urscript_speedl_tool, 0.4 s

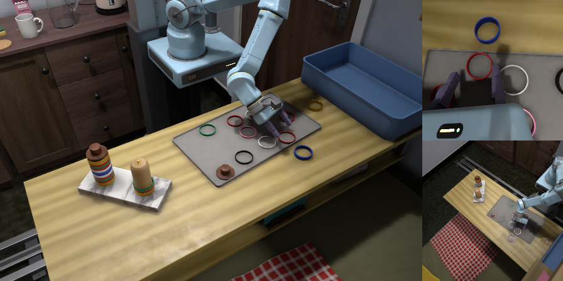R 194 739 833, 58 65 -48, -64 0 -77, 62. Base. Camera 775, -1 68 74, 100 2 0

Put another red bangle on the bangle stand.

speedl(in_tool([-0.001, 0.002, 0.053, 0.00, 0.00, 0.00]), a=5)
rq_move(34)
set_base([0.000, 0.000, 0.000])
